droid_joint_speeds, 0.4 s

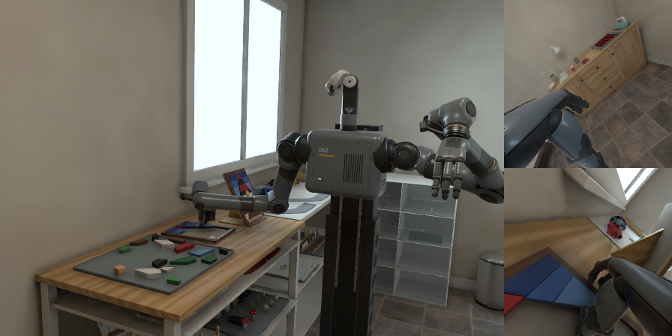R joints -22 16 52 96 -8 -109 107, 26 -667 17, 1 0 -100, -98 -20 -1, 22, tips 17 20 108, 26 73 109, 6 43 72, -13 40 64. L joints 11 73 23 129 74 -97 34, 480 371 397, 0 0 -100, -100 0 0, 96, tips 17 13 122, 29 -106 123, 6 -107 125, -18 -107 121. Torso joints 705. Base. Camera 1663 439 603, -87 -46 -15, -47 88 3

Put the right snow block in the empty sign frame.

[0.00, 0.01, 0.00, 0.02, -0.01, -0.04, -0.01, 0.77, 0.000, 0.000, 0.000, 0.000, 0.000, 0.000, 0.000, 0.000, 0.000, 0.000, 0.000, 0.002, 0.00, 0.00, 0.00, 0.00, 0.00, 0.00, 0.00, 0.00, 0.000, 0.000, 0.000, 0.000, 0.000, 0.000, 0.000, 0.000, 0.000, 0.000, 0.000, 0.000, 0.000, 0.000, 0.000, 0.000]
